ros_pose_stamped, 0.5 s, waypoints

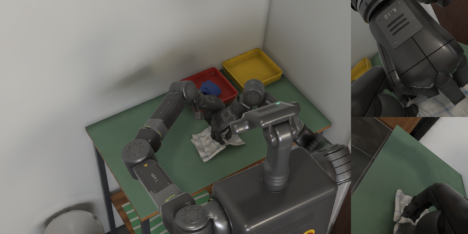R 427 -105 57, 3 -4 -100, 13 99 -4, 0, tips 15 40 123, 23 52 125, 6 53 125, -10 43 56, -22 42 51. L 506 -115 57, -3 -5 -100, 14 99 -5, 0, tips 16 -41 123, 24 -54 125, 6 -52 124, -10 -43 56, -22 -41 51. Base. Camera -581 574 1588, 58 -29 -76, -45 -89 -1
right_pose: {position: {x: 0.4270, y: -0.1052, z: 0.0571}, orientation: {x: 0.066, y: 0.997, z: -0.020, w: 0.016}}
right_gripper: {position: 0.0000}
right_thumb: {thumb_x: 0.0151, thumb_y: 0.0395, thumb_z: 0.1234}
right_index: {index_x: 0.0233, index_y: 0.0524, index_z: 0.1246}
right_middle: {middle_x: 0.0064, middle_y: 0.0526, middle_z: 0.1248}
right_ring: {ring_x: -0.0099, ring_y: 0.0431, ring_z: 0.0563}
right_little: {little_x: -0.0220, little_y: 0.0418, little_z: 0.0512}
left_pose: {position: {x: 0.5059, y: -0.1145, z: 0.0568}, orientation: {x: -0.071, y: -0.997, z: 0.026, w: 0.015}}
left_gripper: {position: 0.0000}
left_thumb: {thumb_x: 0.0164, thumb_y: -0.0409, thumb_z: 0.1233}
left_index: {index_x: 0.0240, index_y: -0.0538, index_z: 0.1249}
left_middle: {middle_x: 0.0061, middle_y: -0.0520, middle_z: 0.1241}
left_ring: {ring_x: -0.0097, ring_y: -0.0426, ring_z: 0.0563}
left_little: {little_x: -0.0218, little_y: -0.0415, little_z: 0.0512}
base: {forward: 0.0000, left: 0.0000, turn_left: 0.000}

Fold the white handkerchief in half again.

right_pose: {position: {x: 0.4275, y: -0.1050, z: 0.0652}, orientation: {x: 0.066, y: 0.997, z: -0.027, w: 0.014}}
right_thumb: {thumb_x: 0.0171, thumb_y: 0.0582, thumb_z: 0.1155}
right_index: {index_x: 0.0215, index_y: 0.0442, index_z: 0.1215}
right_middle: {middle_x: 0.0051, middle_y: 0.0439, middle_z: 0.1196}
right_ring: {ring_x: -0.0099, ring_y: 0.0424, ring_z: 0.0567}
right_little: {little_x: -0.0215, little_y: 0.0415, little_z: 0.0514}
left_pose: {position: {x: 0.5070, y: -0.1151, z: 0.0641}, orientation: {x: -0.071, y: -0.997, z: 0.032, w: 0.017}}
left_thumb: {thumb_x: 0.0178, thumb_y: -0.0584, thumb_z: 0.1162}
left_index: {index_x: 0.0214, index_y: -0.0436, index_z: 0.1208}
left_middle: {middle_x: 0.0054, middle_y: -0.0439, middle_z: 0.1199}
left_ring: {ring_x: -0.0099, ring_y: -0.0420, ring_z: 0.0564}
left_little: {little_x: -0.0215, little_y: -0.0415, little_z: 0.0512}
base: {forward: -0.0001, left: 0.0002, turn_left: 0.000}
